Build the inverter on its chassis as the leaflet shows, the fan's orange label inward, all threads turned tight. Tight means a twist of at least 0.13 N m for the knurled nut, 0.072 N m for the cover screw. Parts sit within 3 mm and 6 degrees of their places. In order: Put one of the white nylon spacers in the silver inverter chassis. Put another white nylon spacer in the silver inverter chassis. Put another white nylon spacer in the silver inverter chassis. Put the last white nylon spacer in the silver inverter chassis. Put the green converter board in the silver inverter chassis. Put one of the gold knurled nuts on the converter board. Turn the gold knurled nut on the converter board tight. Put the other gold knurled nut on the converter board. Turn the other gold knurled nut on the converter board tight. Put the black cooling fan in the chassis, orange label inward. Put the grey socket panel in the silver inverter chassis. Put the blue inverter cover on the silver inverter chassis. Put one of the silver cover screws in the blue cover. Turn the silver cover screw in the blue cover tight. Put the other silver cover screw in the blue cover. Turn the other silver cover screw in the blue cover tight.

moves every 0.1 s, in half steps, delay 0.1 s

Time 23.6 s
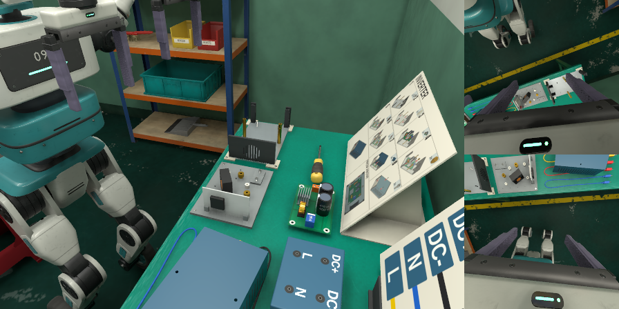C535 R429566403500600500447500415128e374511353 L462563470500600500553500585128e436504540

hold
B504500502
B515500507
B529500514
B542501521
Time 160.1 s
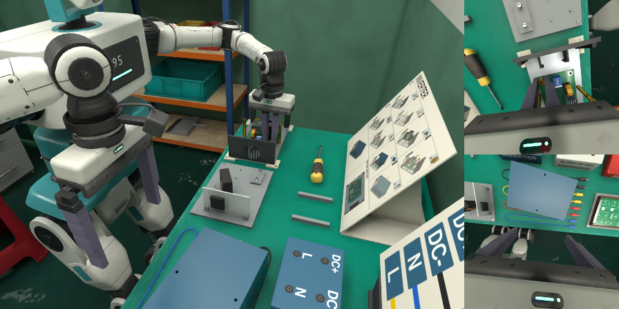C535 R454595336500600500463500407128e391539297 L525638462500600500414500551016e493569530

L500500498500610500500
L500500498500610500500
L500500498500610500500
L500500498500610500500e502488500
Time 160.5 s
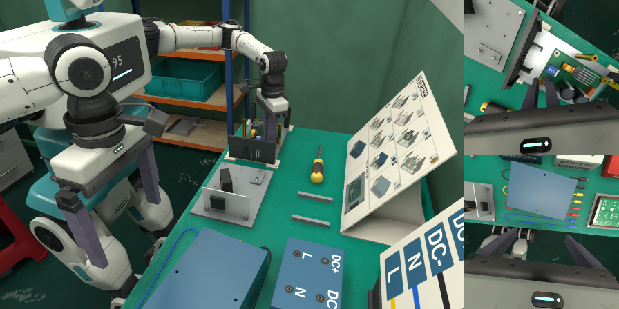C535 R454595336500600500463500407128e391539297 L525638462500600500479500598016e493568530

L500500498500610500500
L500500500500610500500
L498500500500604500505
L500500500500566500500
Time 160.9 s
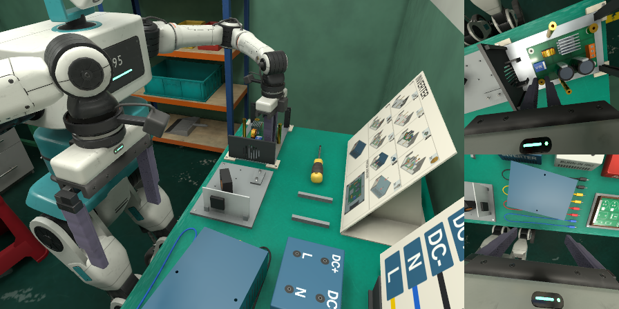C535 R454595336500600500463500407128e391539297 L525638462500600500557500582017e494567530

L500500500500524500500
hold
hold
hold
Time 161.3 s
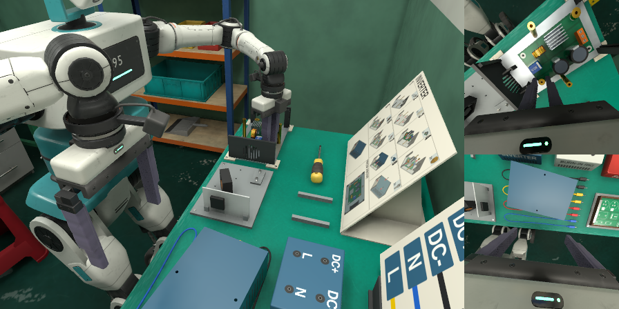C535 R454595336500600500463500407128e391539297 L525638461500600500572500569022e494567530

L500500500
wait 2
L500500500500468500500
L500500500500436500500
L500500500500426500500
L500500500500426500500
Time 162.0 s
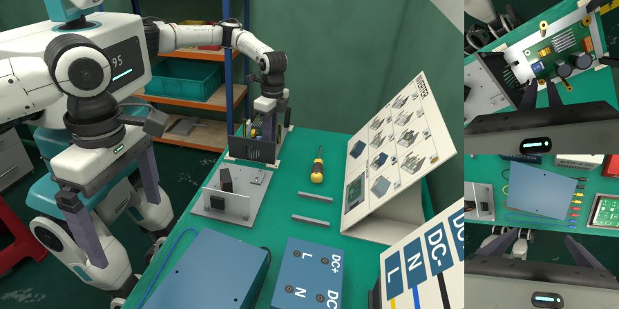C535 R454595336500600500463500407128e391539297 L525638461500600500554500584022e494567530

L500500500500424500500
L500500500500430500500
L500500500500456500500
hold
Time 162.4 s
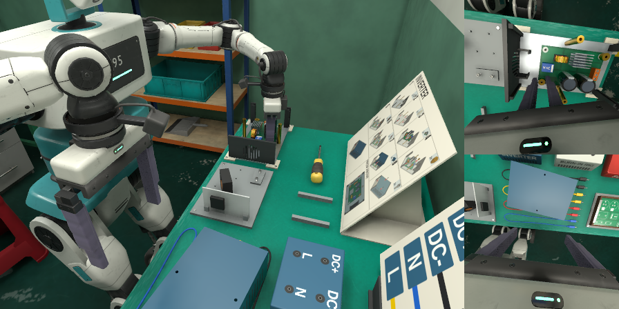C535 R454595336500600500463500407128e391539297 L525638462500600500501500600022e494568530

hold
L500500500500500500487
hold
hold
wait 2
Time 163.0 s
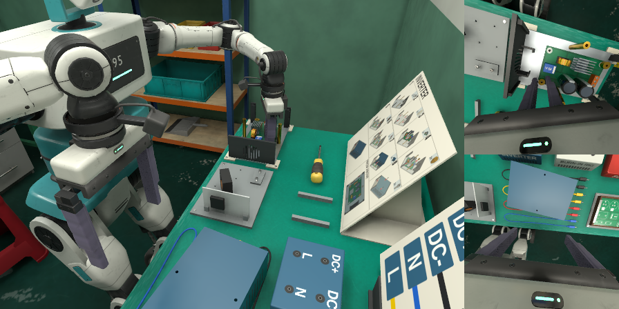C535 R454595336500600500463500407128e391539297 L525638462500600500494500600022e494568530

hold
L500500500500506500500
L500500500500536500500
L500500500500566500500
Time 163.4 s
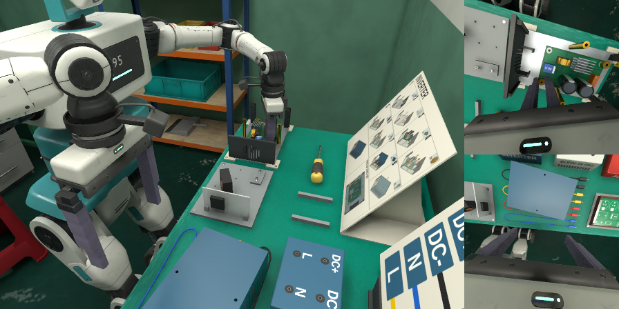C535 R454595336500600500463500407128e391539297 L525638462500600500496500600016e493568530

L500500498500578500500
L500500498500582500500e502488500
L500500500498582500500
L500500500498576500510
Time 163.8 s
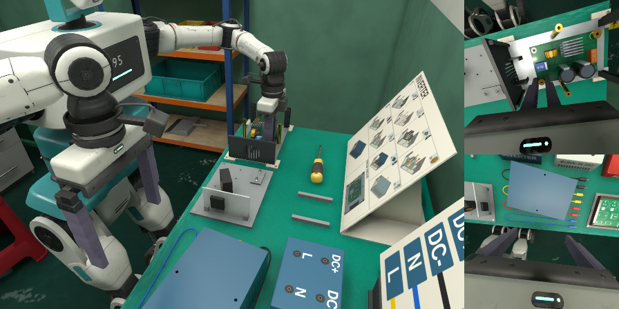C535 R454595336500600500463500407128e391539297 L525638462500600500548500588018e494567530

L500500500500548500505
hold
hold
L500500500500500500500
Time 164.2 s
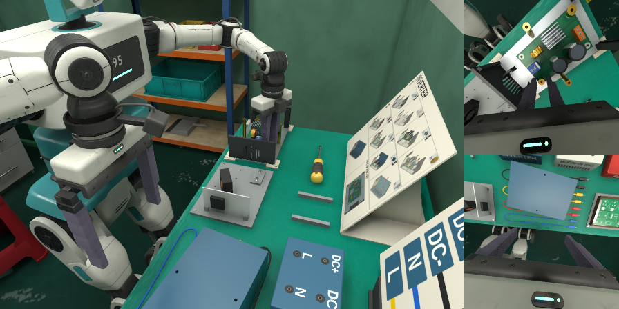C535 R454595336500600500463500407128e391539297 L525638461500600500576500565022e494567530

hold
hold
L498490500500490500500
L498478500500476500500
L500458500500456500500
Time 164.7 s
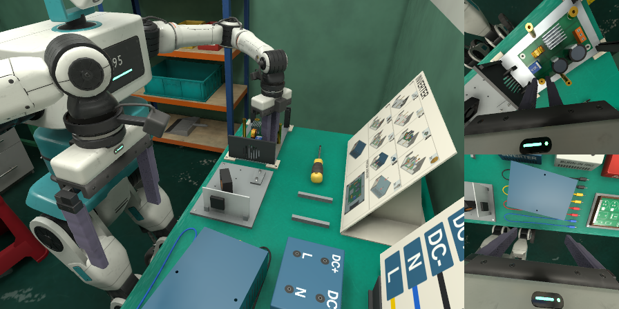C535 R454595336500600500463500407128e391539297 L524636461500600499573500568022e494566530

L500442498500438500500
L497434495502426500500
L493434491502420500503
L490438486500416500500
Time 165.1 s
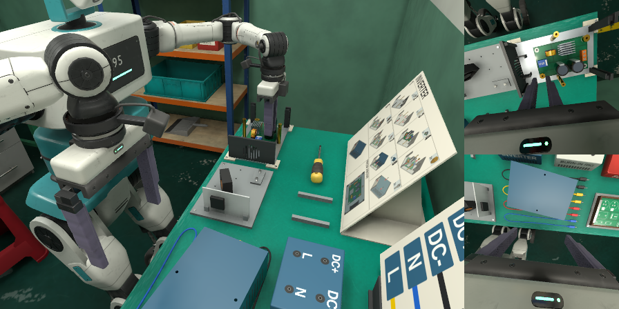C535 R454595336500600500463500407128e391539297 L524623461500600500532500595022e494563530

L487442482500414500506
L484448477500414502500
L481454470500414502507e516478476
L477462466500414500500
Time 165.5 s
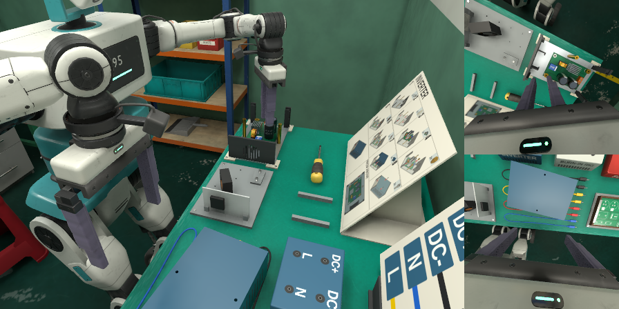C535 R454595336500600500463500407128e391539297 L521611456500600500469500595033e497560526

L472468461500416500505
L469474456500416502500
L467478452500414502506
L462484447500414500500
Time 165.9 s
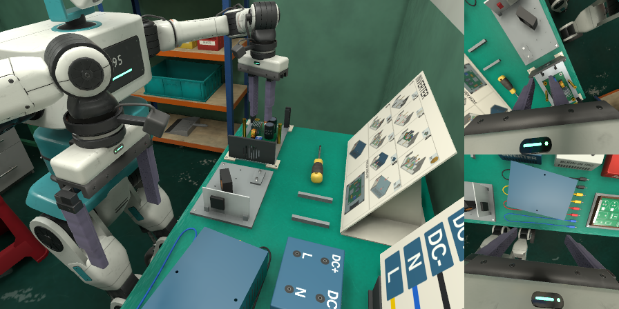C535 R454595336500600500463500407128e391539297 L515604447500600500418500557043e501556520

L459490443500414500507e518478454
L457496438500414500500e516474452
L456500436500414500507e515478444
L456502436500414500500
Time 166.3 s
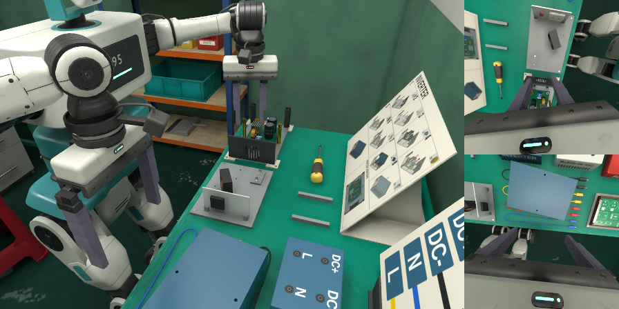C535 R454595336500600500463500407128e391539297 L506603434500600501400500496057e505552509

L455502438498414500505
L457508440498414500500
L461512443498414502505
L464516447500414502500
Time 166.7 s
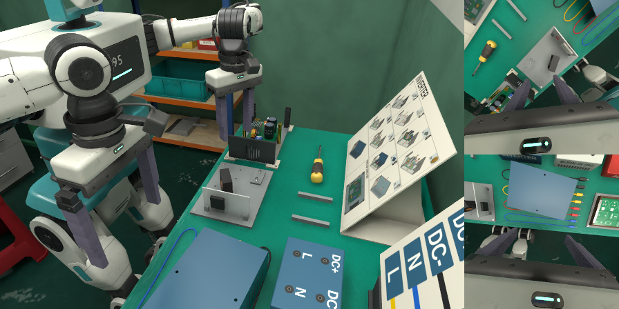C535 R454595336500600500463500407128e391539297 L497604420500600500423500436067e508549495

L469522454500416500500
L476538464498416500500
L484552475498416500500
L492560489500422500500e502518490
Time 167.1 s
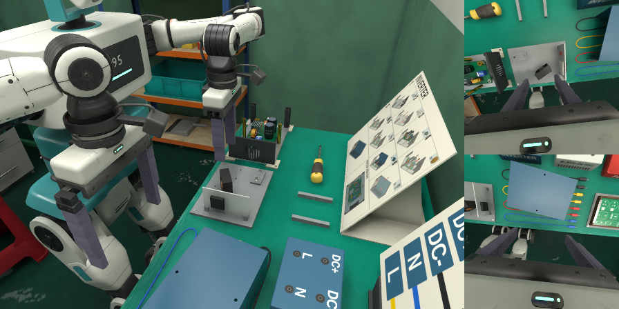C535 R454595336500600500463500407128e391539297 L491610411500600500476500403068e509549484

L496560497500434500503e501516496
L500548500500460500500e502520502
L500534500500484500500
L500518500
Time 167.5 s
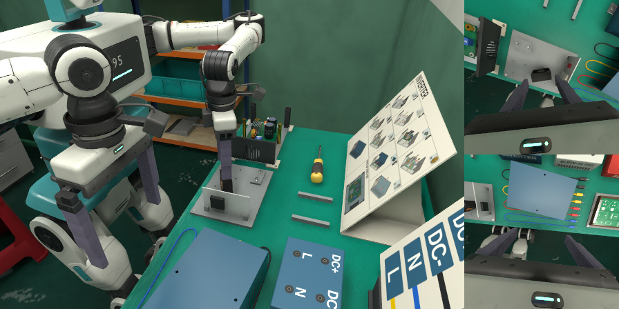C535 R454595336500600500463500407128e391539297 L490622410500600500516500401071e509553483

hold
L500500500498500500500
hold
hold
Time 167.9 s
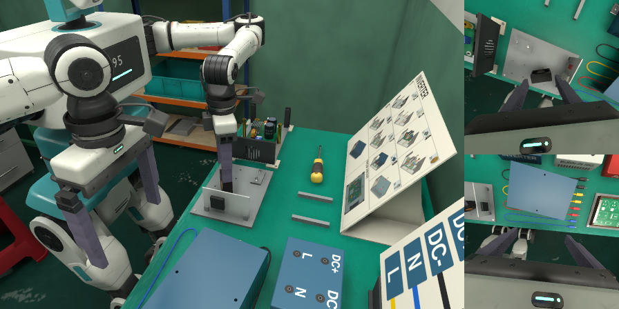C535 R454595336500600500463500407128e391539297 L490623410500600500517500401071e509555483

L500498500
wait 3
L500508500
L500518500
L500530500
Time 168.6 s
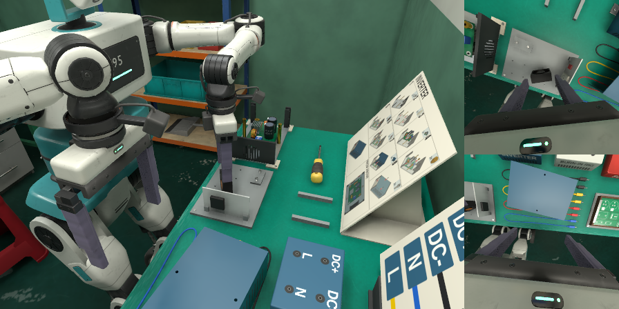C535 R454595336500600500463500407128e391539297 L490624410500600500517500401071e509555483

L500536500
L500530500
L500520500
L500510500
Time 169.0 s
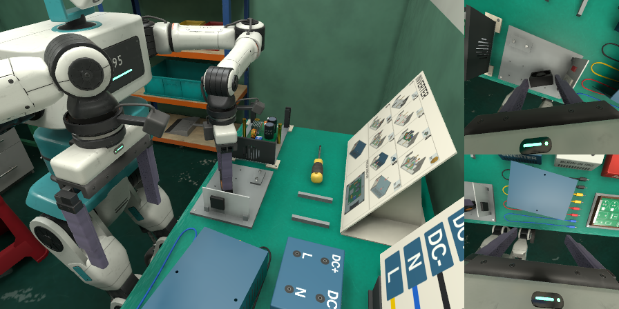C535 R454595336500600500463500407128e391539297 L490630410500600500517500401071e509559483

hold
hold
L500500500502500500483
hold
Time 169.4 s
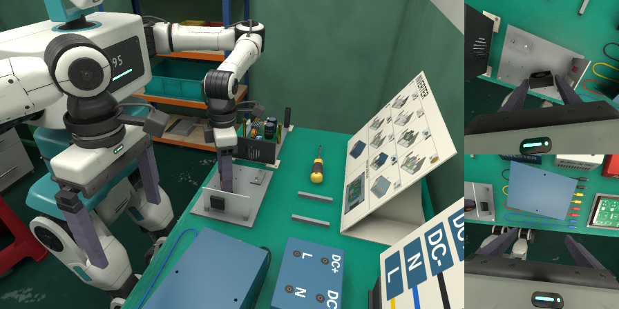C535 R454595336500600500463500407128e391539297 L490632410500600500517500402071e509559483

L500500500500500500500
hold
hold
hold
L500486500500506500492
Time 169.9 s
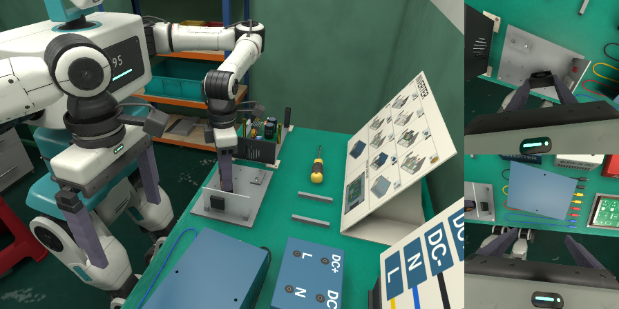C535 R454595336500600500463500407128e391539297 L490632410500600500517500402059e509559482

L500468500500516500500
L500440500500528500500
L500416500500540500500
L500400500500550500500
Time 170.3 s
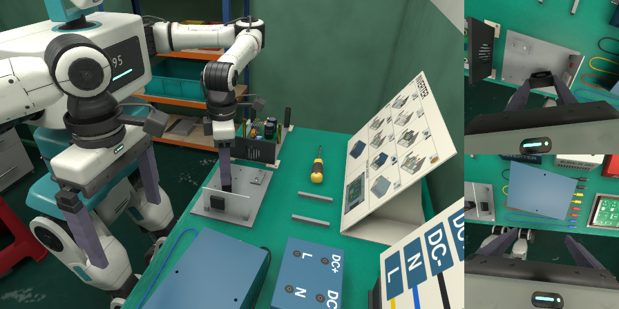C535 R454595336500600500463500407128e391539297 L490625410500600500505500400059e509556483

L502394502500556500500
L508396513500564500500
L516404529500572500500
L524426551502580500500e492458549
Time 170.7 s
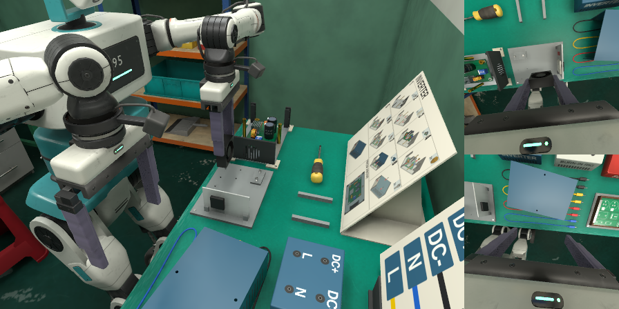C535 R454595336500600500463500407128e391539297 L491602411500600500463500407059e508545484

L533452568502586500500e491470569
L541474582500588500500e486482585
L548492591500588500500e482498594
L547500595502588500500
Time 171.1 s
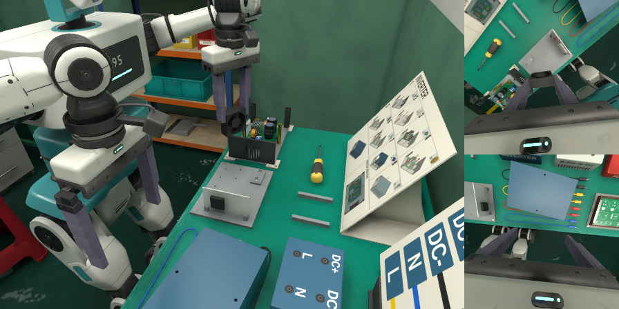C535 R454595336500600500463500407128e391539297 L497590425500600500415500447059e506539499

L547506595502586500500
L546526591502582500500
L542550580500574500500
L527576555500550498500
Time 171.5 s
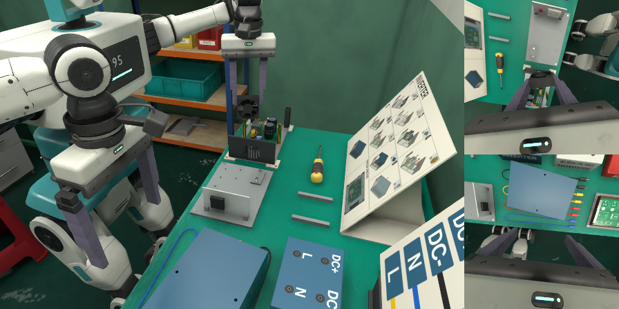C535 R454595336500600500463500407128e391539297 L507592446500600500400500508059e500546518

L514596529502526498500
L505600509
L502590500500504500500e496530510
L500566500e499518508
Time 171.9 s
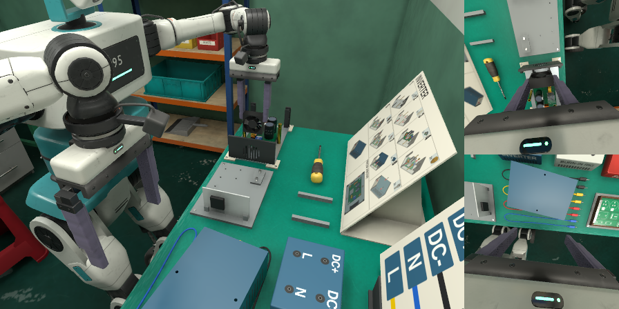C535 R454595336500600500463500407128e391539297 L511612454500600501405500532059e497555527

L500540500e497510504
L500518500
hold
hold
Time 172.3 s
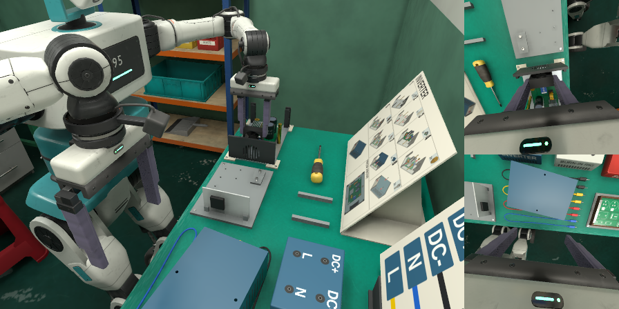C535 R454595336500600500463500407128e391539297 L511622454500600500406500533059e496558528

hold
L498500498
L499502494
L497504493
L499506496
